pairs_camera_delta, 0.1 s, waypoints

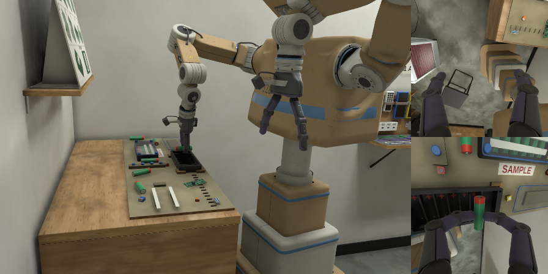R -84 45 1254, -12 84 53, -22 -54 81, 12, tips 0 -15 130, 0 13 130. L 177 -2 762, -4 97 25, -42 -24 88, 126, tips 0 75 146, 0 -74 147. Base. Camera 413, 4 -97 -25

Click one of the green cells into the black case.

R: position x=+0 y=+7 z=+2 rotation rx=-0.2 ry=-0.6 rz=+0.0 grip=-12 thumb thumb_x=+0 thumb_y=+7 thumb_z=-4 index index_x=+0 index_y=-9 index_z=-5 | L: position x=+0 y=-1 z=+1 | base forward=+1 left=+1 turn_left=+0.0
